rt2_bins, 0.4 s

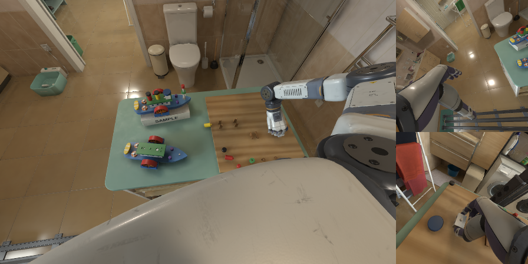R 314 -552 35, -7 -26 -96, -96 27 0, 17, tips 15 25 124, 16 70 125, 6 44 69, -10 40 61, -21 39 55. L 338 506 532, 0 0 -100, -100 0 0, 96, tips 15 12 123, 21 -106 124, 4 -106 125, -13 -107 122, -28 -104 102. Base. Head -23 60. Camera 112 -26 707, 46 -19 -87, -39 -92 0

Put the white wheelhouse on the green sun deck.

0 134 154 172 128 128 125 249 128 128 128 128 128 128 128 128 125 128 128 126 127 128 126 128 128 128 128 128 128 0 128 128 128 128 128 128 128 128 128 128 128 128 128 128 128 128 128 128 128 128
